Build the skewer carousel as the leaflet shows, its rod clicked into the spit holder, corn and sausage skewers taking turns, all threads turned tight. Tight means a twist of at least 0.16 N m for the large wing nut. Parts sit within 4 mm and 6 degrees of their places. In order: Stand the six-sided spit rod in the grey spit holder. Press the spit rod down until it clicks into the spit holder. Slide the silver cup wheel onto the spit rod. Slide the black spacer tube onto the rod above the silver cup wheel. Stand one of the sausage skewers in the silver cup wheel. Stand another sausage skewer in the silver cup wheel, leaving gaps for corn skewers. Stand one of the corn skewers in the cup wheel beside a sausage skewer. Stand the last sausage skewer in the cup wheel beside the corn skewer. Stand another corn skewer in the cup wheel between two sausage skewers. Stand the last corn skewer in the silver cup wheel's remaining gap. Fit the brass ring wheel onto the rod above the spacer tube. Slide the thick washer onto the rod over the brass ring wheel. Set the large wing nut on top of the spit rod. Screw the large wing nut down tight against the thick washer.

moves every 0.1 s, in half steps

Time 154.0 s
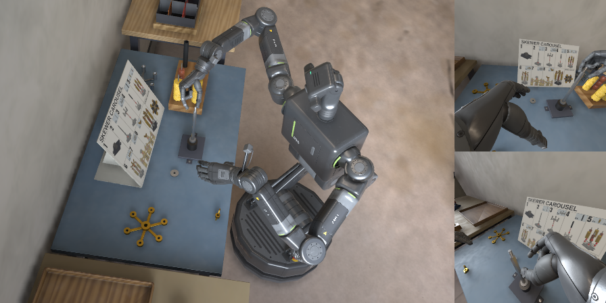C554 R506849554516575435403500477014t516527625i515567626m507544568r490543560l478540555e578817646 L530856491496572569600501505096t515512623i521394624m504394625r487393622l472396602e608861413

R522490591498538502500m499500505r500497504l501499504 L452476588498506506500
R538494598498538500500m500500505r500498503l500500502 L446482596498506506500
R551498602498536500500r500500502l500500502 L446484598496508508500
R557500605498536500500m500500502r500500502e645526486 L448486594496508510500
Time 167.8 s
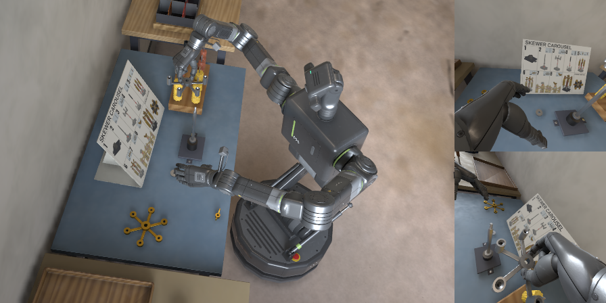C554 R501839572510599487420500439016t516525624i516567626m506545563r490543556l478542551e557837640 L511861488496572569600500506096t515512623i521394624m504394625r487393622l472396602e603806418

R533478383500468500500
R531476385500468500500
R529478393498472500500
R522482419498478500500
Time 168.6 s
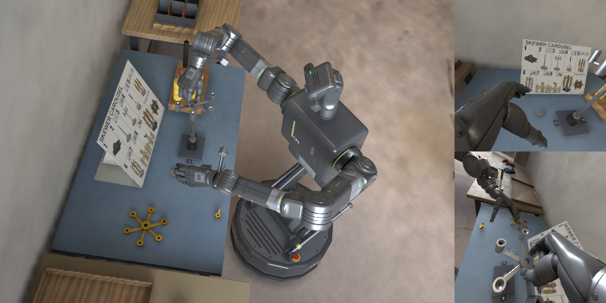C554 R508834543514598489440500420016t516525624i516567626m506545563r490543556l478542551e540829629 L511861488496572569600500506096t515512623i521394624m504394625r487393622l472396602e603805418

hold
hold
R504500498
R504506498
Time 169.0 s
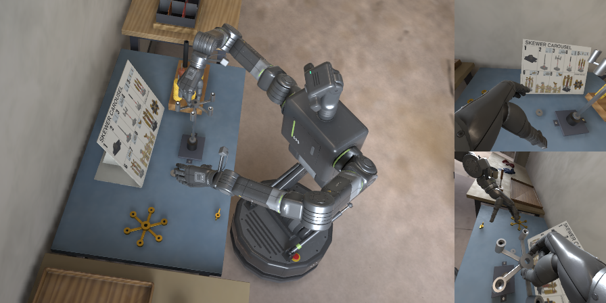C554 R508835543514598489440500420016t516525624i516567626m506545563r490543556l478542551e540829629 L511861488496572569600500506096t515512623i521394624m504394625r487393622l472396602e603806418

R506516498500502502500
R504524500
R504528500
R504530500
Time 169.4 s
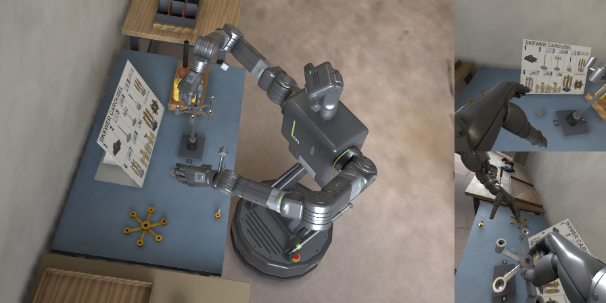C554 R508840543513599489440499420016t516525624i516567626m506545563r490543556l478542551e542830631 L511861488496572569600500506096t515512623i521394624m504394625r487393622l472396602e603806418

R504530498
R502530500
R502528500
R502526500498500498500
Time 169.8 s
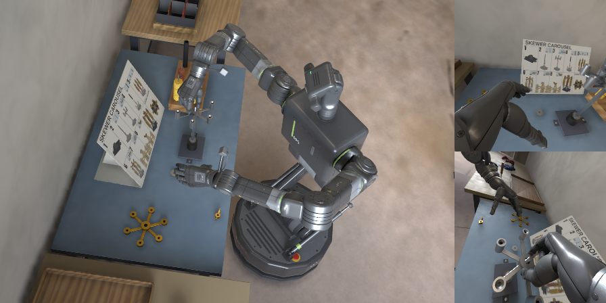C554 R508847543513598489440499420016t516525624i516567626m506545563r490543556l478542551e545832633 L511861488496572569600500506096t515512623i521394624m504394625r487393622l472396602e603806418

R502518500494500492500
R500508502491500488500
R498500502487500483500
R498498502487500483500t503525492
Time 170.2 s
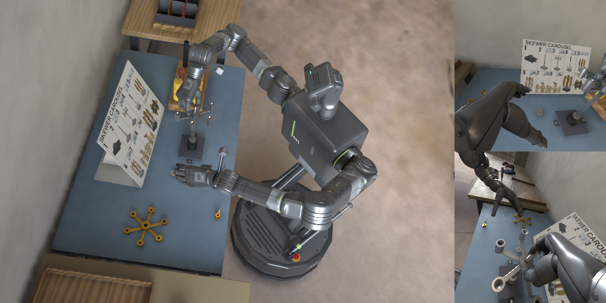C554 R508849543522596482440499420016t516525624i516567626m506545563r490543556l478542551e547833634 L511861488496572569600500506096t515512623i521394624m504394625r487393622l472396602e603806418

R498500502487500483500
R500500502489500483500
R500500502491500488500
R502498502492500490500
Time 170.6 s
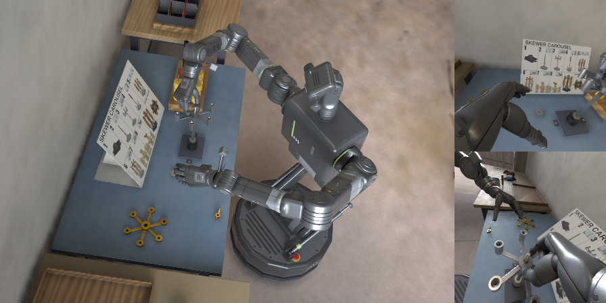C554 R508849543531592476440499420015t516525624i516566626m506545563r490543556l478542551e548833635 L511861488496572569600500506096t515512623i521394624m504394625r487393622l472396602e603806418

hold
hold
R504496498
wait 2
R504500498502498502500
R504506498504498504500
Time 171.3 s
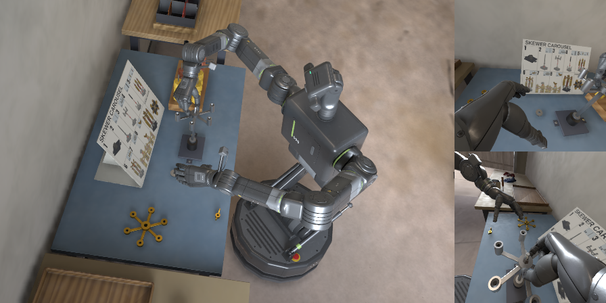C554 R508850543533591475440500420015t516526624i516566626m506545563r490543556l478542551e548833635 L511861488496572569600500506096t515512623i521394624m504394625r487393622l472396602e604806418

R504524498506496506500
R504542498506496508500
R504562498
R504576498
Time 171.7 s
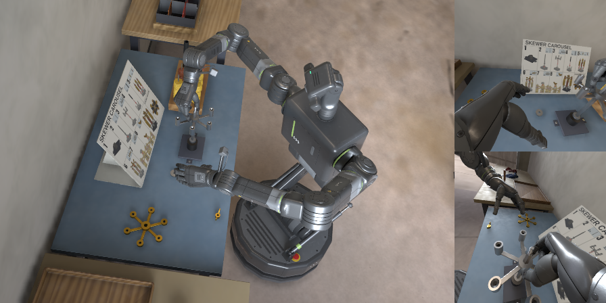C554 R508856543529593478442500419015t516526624i516566626m506545563r490543556l478542551e549834636 L511861488496572569600500506096t515512623i521394624m504394625r487393622l472396602e604806418

R504584500
R504588500
R504586498
R504582498
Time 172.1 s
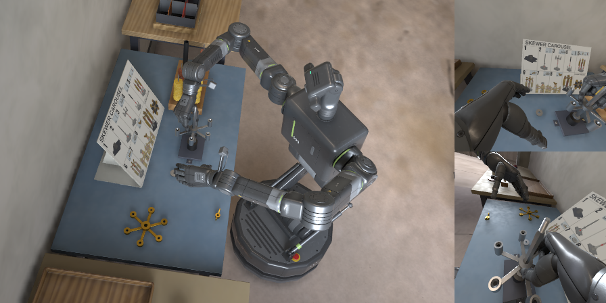C554 R508875543529593479442500419015t516526624i516566626m506545563r490543556l478542551e552834637 L511861488496572569600500506096t515512623i521394624m504394625r487393622l472396602e604806418

R504570500
R504554500
R504536498
R504520498
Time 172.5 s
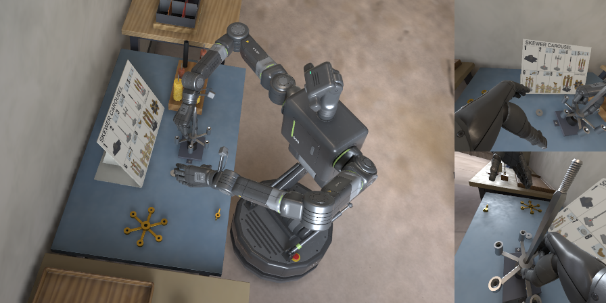C554 R508887543529593479442500419015t516526624i516566626m506545563r490543556l478542551e552834637 L511861488496572569600500506096t515512623i521394624m504394625r487393622l472396602e604806418

hold
hold
R504498498
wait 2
R504500498t502513497i501487496
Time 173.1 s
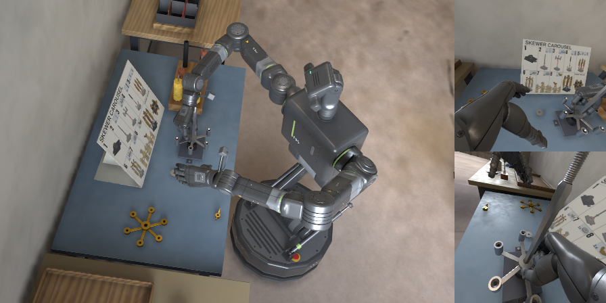C554 R508888543529593478441499419015t516526624i516566626m506545563r490543556l478542551e551834637 L511861488496572569600500506096t515512623i521394624m504394625r487393622l472396602e604806418

Rt500499500i500499500
Ri500501500
Rt500498500i501502500
R502498500t500498500i500502500
Rt500497500i500502500
R496488502500504500500t500492500i500509500m500499504r500498504l500499503
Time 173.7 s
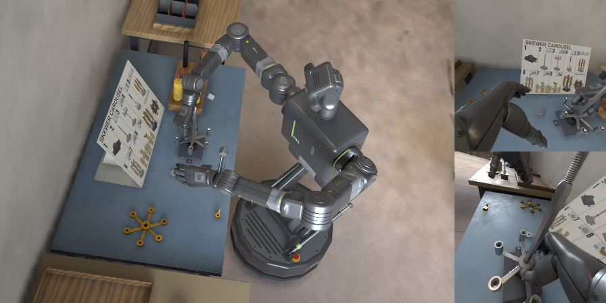C554 R508888543529593479442500419019t516523624i516569626m506545563r490543556l478542551e551834637 L511861488496572569600500506096t515512623i521394624m504394625r487393622l472396602e603806418

R488474503498510498500t499489500i500512500m500498507r500499503
R472450509494520498500t499492500i500509499m500498508r500498507l501498506
R459430512492528496500t499498500i499502500m500500506l500499503
R451416516490534496500t500502500m500501505r500500504l500500503
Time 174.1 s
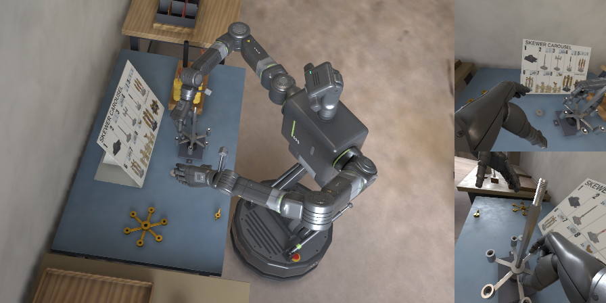C554 R503880545528592472433498426032t515514624i515579625m506543571r490541562l478540556e553834638 L511861488496572569600500506096t515512623i521394624m504394625r487393622l472396602e603806418

R449412516490536494500r500500502l500500502
R447410516490536494500i500499500r500500502
R447410516490536494500
R447410516488536493500r500500502l501500501
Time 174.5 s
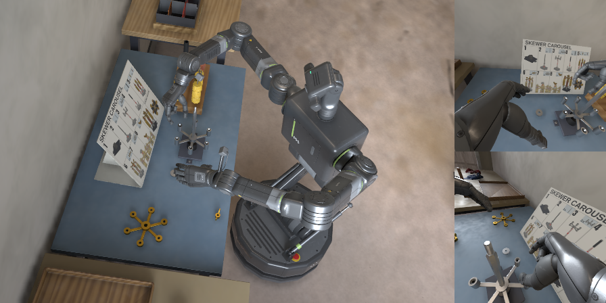C554 R493865547525589461418498442030t515516624i515578626m506544574r490541564l478540558e553833638 L511861488496572569600500506096t515512623i521394624m504394625r487393622l472396602e603806418

R449410516488536493500r500499501
R449410516490536494500
R449410514490536496500l500499501
R451414512490536496500
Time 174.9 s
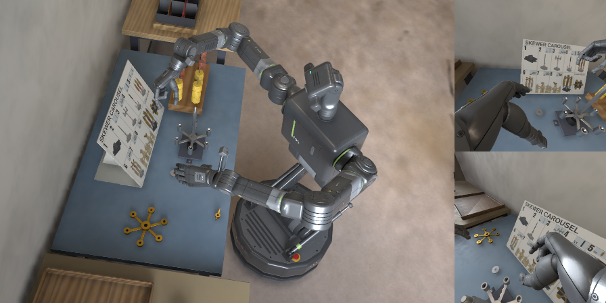C554 R481846550516584448406498467030t515516624i515577626m506544574r490540566l479540559e549833636 L511861488496572569600500506096t515512623i521394624m504394625r487393622l472396602e603806418

R455422512490532496500
R467442511494524496500
R480460507496516498500
R492480502
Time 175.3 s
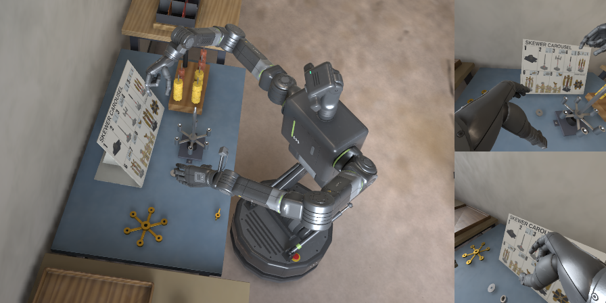C554 R473834552509581442401500484030t515516624i515577626m506544574r490540566l478539559e544832632 L511861488496572569600500506096t515512623i521394624m504394625r487393622l472396602e604806418

R500490500
hold
hold
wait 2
L506496502502502500500
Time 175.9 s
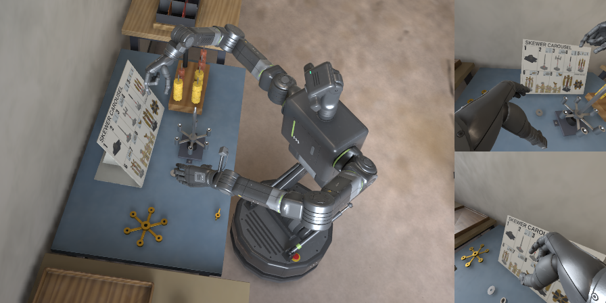C554 R473833552509581442401500485030t515516624i515577626m506544574r490540566l478539559e544832632 L511861488496572569600500506096t515512623i521394624m504394625r487393622l472396602e604806418

L512496507506502498500
L520494511510504496500e505526484
L525494513512504495500e507536478
L532490511516506495500e511550470
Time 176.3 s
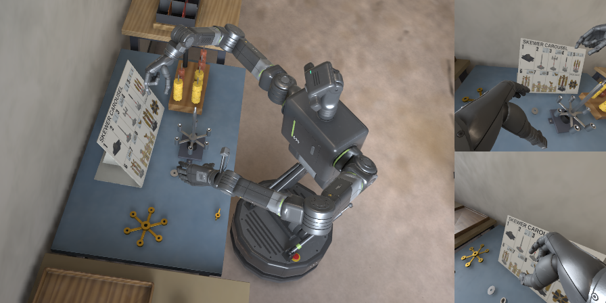C554 R473833552509581442401500485030t515516624i515577626m506544574r490540566l478539559e544832632 L514860490499568573600498503096t515512623i521394624m504394625r487393622l472396602e605810415

L536486510518506495500e520556465
L540478504520506497500e526566461
L544474494522504497500e532576459
L545472480522502499500e542584458
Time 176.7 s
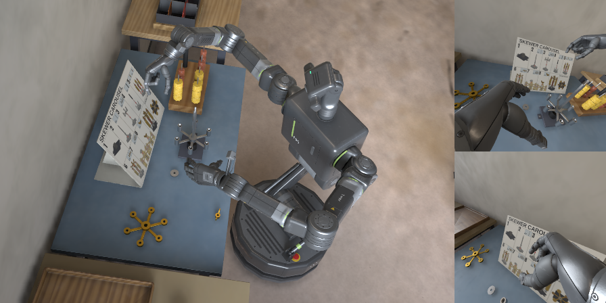C554 R473833552509581442401500485030t515516624i515577626m506544574r490540566l478539559e544832632 L520857491503559580600495500096t515512623i521394624m504394625r487393622l472396602e610822408

L546472466520498501500e550586460
L546474450516494501500e560588463
L549476434514490501500e570588465
L550480418510486502500e577584469
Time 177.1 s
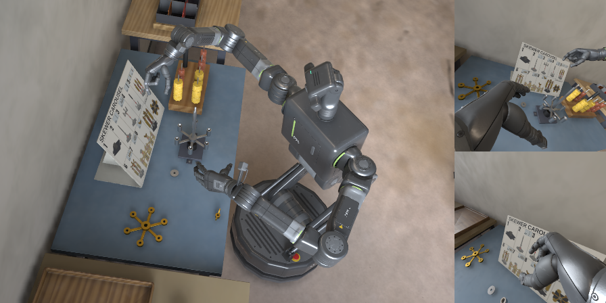C554 R473833552509581442401500485030t515516624i515577626m506544574r490540566l478539559e544832632 L530851482500548588600495503096t515512623i521394624m504394625r487393622l472396602e621838400

L550488406506480502500e585580476
L551494396502476500500e591570482
L555500388496472500500e595562488
L559506387492468498500e596550492
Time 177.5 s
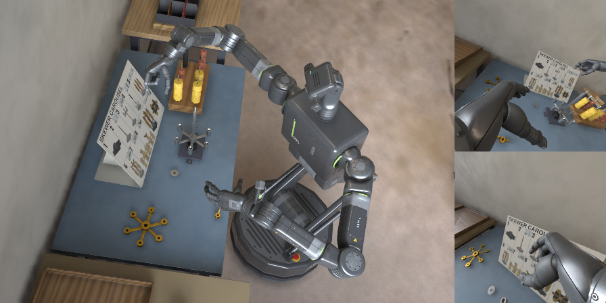C554 R473833552509581442401500485030t515516624i515577626m506544574r490540566l478539559e544832632 L539850462486547587598496519096t515512623i521394624m504394625r487393622l472396602e639852396

L561510387488466495500e596540498
L563512389484464493500e596528500
L563510395482464493500e588518504
L562510401482466493500e582510506
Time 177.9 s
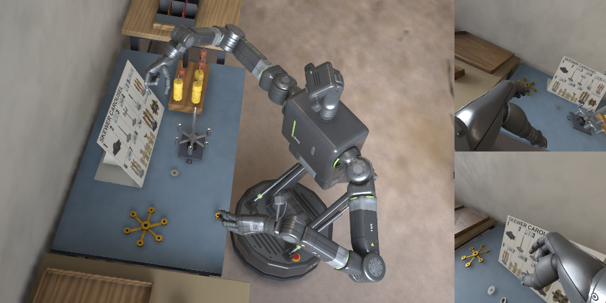C554 R473833552509581442401500485030t515516624i515577626m506544574r490540566l478539559e544832632 L550853440467556576590495542096t515512623i521394624m504394625r487393622l472396602e658858396

L560506411480468493500e574502507
L558504422480470493500e564496507
L553502436482474493500e552494508
L544500448484478493500e544492506
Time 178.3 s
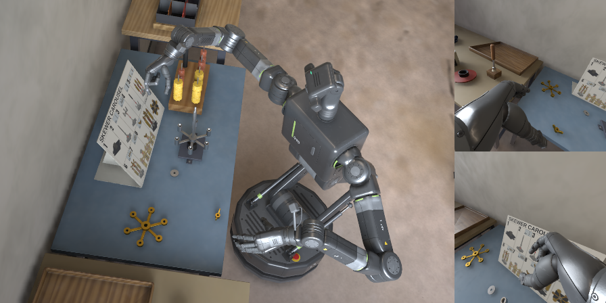C554 R473833552509581442401500485030t515516624i515577626m506544574r490540566l478539559e544832632 L561854423456566560579498561096t515512623i521394624m504394625r487393622l472396602e672858397

L536496458488482493500e534490506
L525498469490486496500e524492503
L517498481494492498500e514494503
hold
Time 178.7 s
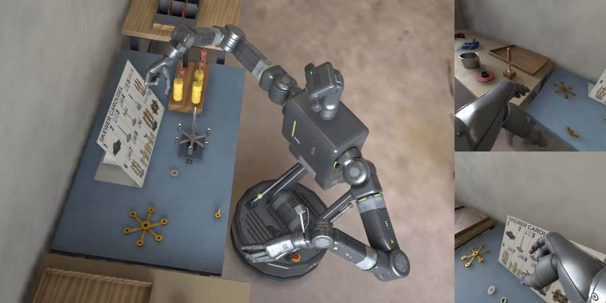C554 R473833552509581442401500485030t515516624i515577626m506544574r490540566l478539559e544832632 L566855416452572551573500569096t515512623i521394624m504394625r487393622l472396602e677856398

L504496498
hold
L502498500
hold
hold
hold
L500500500
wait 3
B500500499
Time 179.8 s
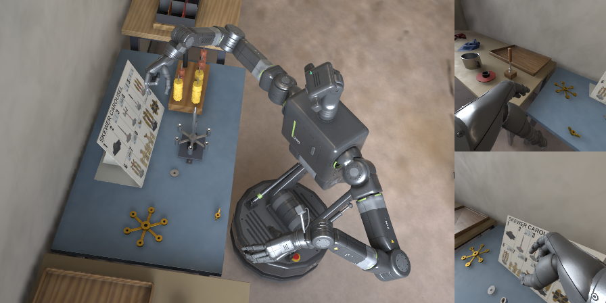C554 R473833552509581442401500485030t515516624i515577626m506544574r490540566l478539559e544832632 L566855416452572551573500569096t515512623i521394624m504394625r487393622l472396602e677856398

B499500492
B498501480
B496502467
B495502455
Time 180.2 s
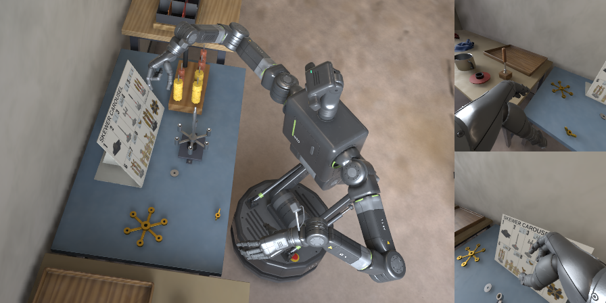C554 R475833561506581442400500490030t515516624i515577626m506544574r490540566l478539559e550832637 L561855420455572553576500565096t515512623i521394624m504394625r487393622l472396602e671856396

B494503445
B493504436
B493504430
B492504425
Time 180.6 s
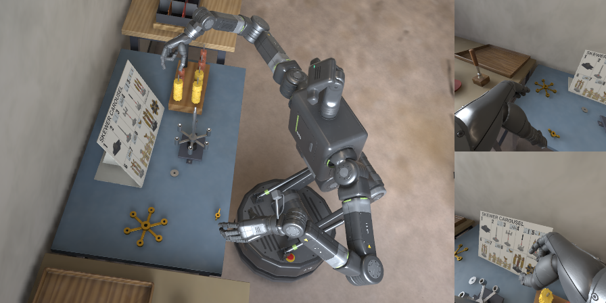C554 R487833590495581441400500508030t515516624i515577626m506544574r490540566l478539559e574832651 L546855436465572560587500550096t515512623i521394624m504394625r487393622l472396602e650856392

B492504422
B492504421
B492504423
B492504427
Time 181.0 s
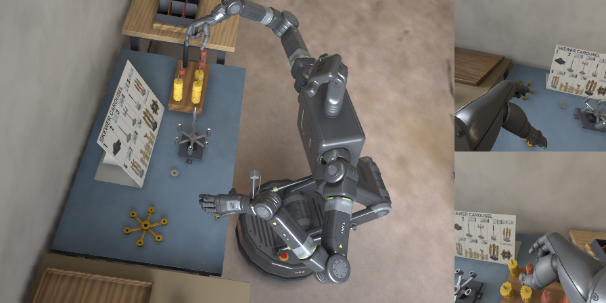C554 R506833619483581444404500528030t515516624i515577626m506544574r490540566l478539559e608832662 L532854457478572566595500531096t515512623i521394624m504394625r487393622l472396602e622856393

B493504432
B494503439
B494502449
B495502460
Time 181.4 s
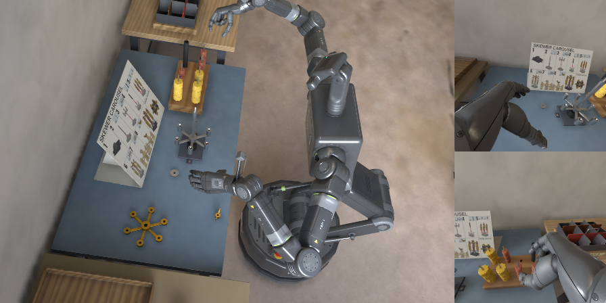C554 R532833645472581448412500548030t515516624i515577626m506544574r490540566l478539559e636832666 L523855480493572569599500511096t515512623i521394624m504394625r487393622l472396602e601856399

B497502471
B499501484
hold
hold
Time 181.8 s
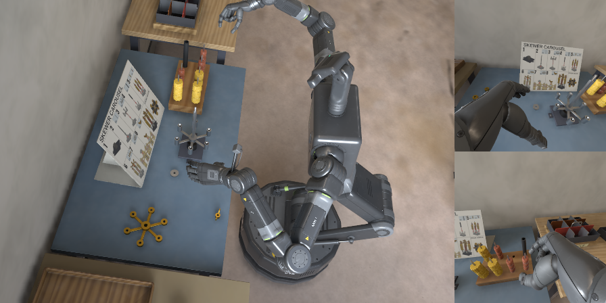C554 R539833650469581450415500553030t515516624i515577626m506544574r490540566l478539559e645832665 L522854487496572570600500505096t515512623i521394624m504394625r487393622l472396602e594856401

hold
hold
hold
E507499
E529498
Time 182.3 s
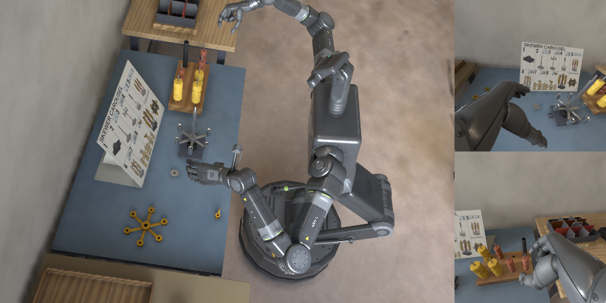C554 R539833650469581450415500553030t515516624i515577626m506544574r490540566l478539559e644832665 L522854487496572570600500505096t515512623i521394624m504394625r487393622l472396602e595856401

E562495
E593492
E609491
E606491
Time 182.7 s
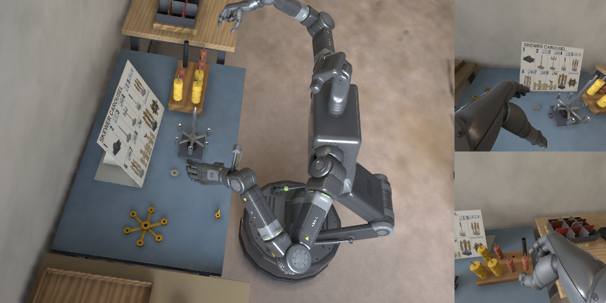C554 R539833650469581450415500553030t515516624i515577626m506544574r490540566l478539559e644832665 L522855487496572570600500505096t515512623i521394624m504394625r487393622l472396602e595856401

E583493
hold
hold
hold
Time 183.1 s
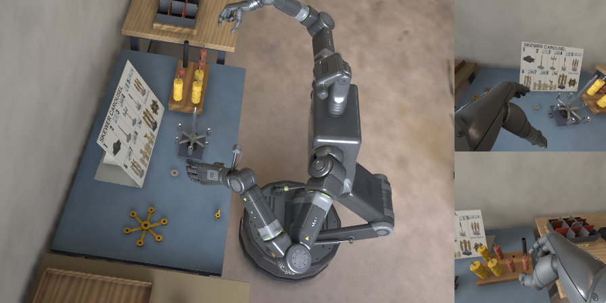C554 R539833650469581450415500553030t515516624i515577626m506544574r490540566l478539559e644832665 L522855487496572570600500505096t515512623i521394624m504394625r487393622l472396602e595856401

hold
hold
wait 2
R490506502500504500500t500504500i500495500
R478514507500508500500t500505500i500494500
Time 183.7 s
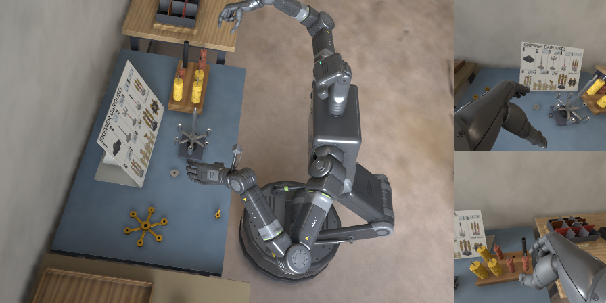C554 R538833651468581450415500553029t515516624i515577626m506544574r490540566l478539559e644832665 L522854487496572570600500505096t515512623i521394624m504394625r487393622l472396602e595856401

R455532512498514500500
R437544519498520502500i500496499
R421554524498524502500t500508499i501491498m500500499r500501499l501500499
R417556524498526502500t500501500i500500499m500500501r500501500l501500500
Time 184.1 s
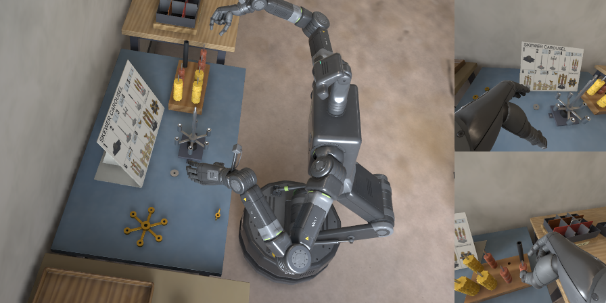C554 R529840654463580453421500561022t515521624i515571625m506544574r490540566l478539559e638833665 L522855487496572570600500505096t515512623i521394624m504394625r487393622l472396602e595856401

R417558522500526502500i500502500
R421556518500526502500m500500501r500500501
R426552509500522502500
R434546499500516502500
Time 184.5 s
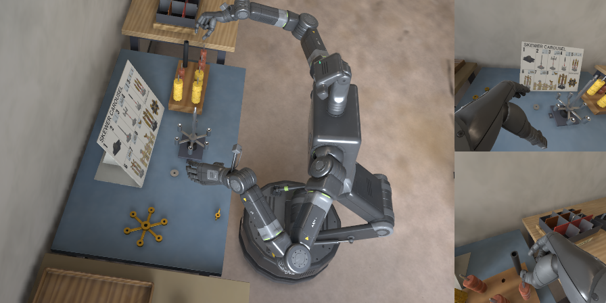C554 R510853658455579459434500575021t515522624i515571625m507544575r490540566l479539559e626836664 L521855487496572569600500505096t515512623i521394624m504394625r487393622l472396602e595856401

R445542489500512502500
R453536482e457508488
R465526480e470500491
R475518481e478500493
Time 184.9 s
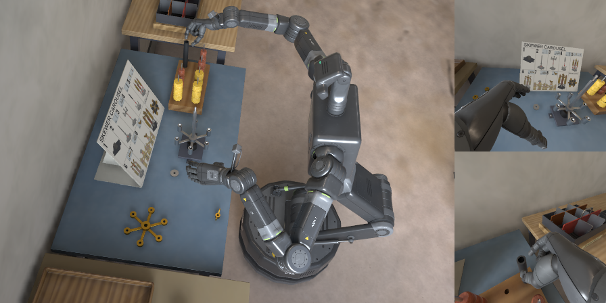C554 R500861656452579462437500578021t515522624i515571625m507544575r490540566l479539559e617837662 L521854487496572570600500505096t515512623i521394624m504394625r487393622l472396602e595856401

R485512485e484506495
R492506490
hold
hold
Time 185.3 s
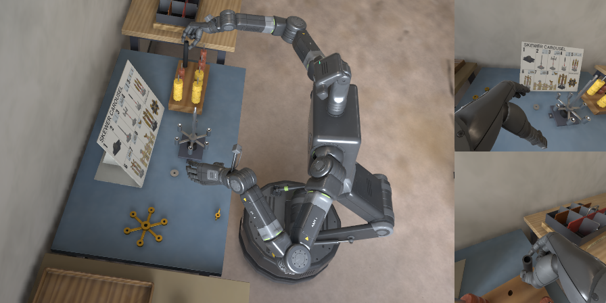C554 R498863654452579462438500578021t515522624i515571625m507544575r490540566l479539559e615838661 L521855487496572570600500505096t515512623i521394624m504394625r487393622l472396602e595856401

hold
R502494498498502500500t500504500i500499501
Rt500506500i500497501
Rt500506500i500496500
R500498500t500505500i500494500
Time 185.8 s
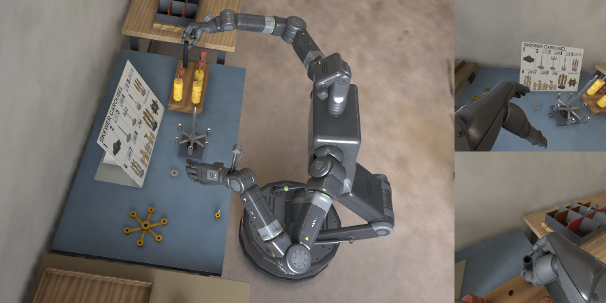C554 R498863654452579462438500579016t515526624i515570626m507544574r490540566l479539559e615838661 L521855487496572570600500505096t515512623i521394624m504394625r487393622l472396602e595856401

Rt500504500i500494500
Rt500504500i500495500
Rt499504500i500494500
Rt500502499i500496499
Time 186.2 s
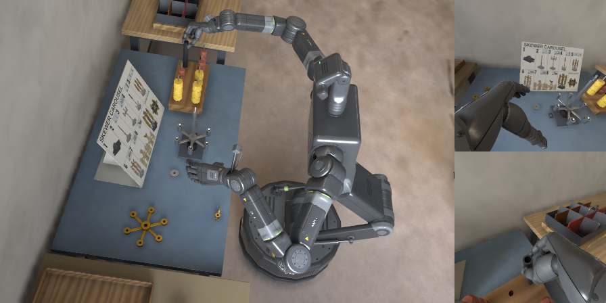C554 R498863654452579462438500579009t515529625i515564626m507544574r490540566l479539559e614838661 L521855487496572570600500505096t515512623i521394624m504394625r487393622l472396602e595856401

Rt500508497i501490497m500500498r500500498l500500499
Rt502515495i503485494m500500497r500500497l500500497
Rt502518494i503483494m500500497l501500497
Rm500500497r500500497
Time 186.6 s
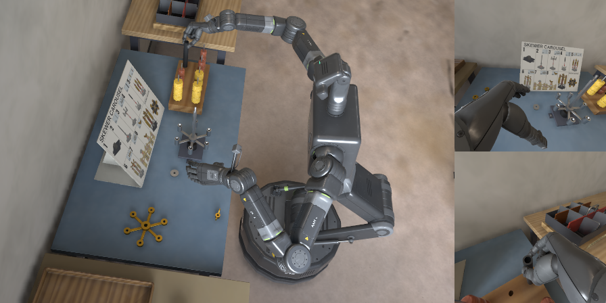C554 R498863654452579462438500579008t515530624i516562625m507544572r490540563l479539557e614838661 L521855487496572570600500505096t515512623i521394624m504394625r487393622l472396602e595856401

R504490500m500500497r500500497l501501497
R504484498m500500497
R502480494t502517495m500500497r500500497
R501478488500498500500m500500497r500500497l500500498
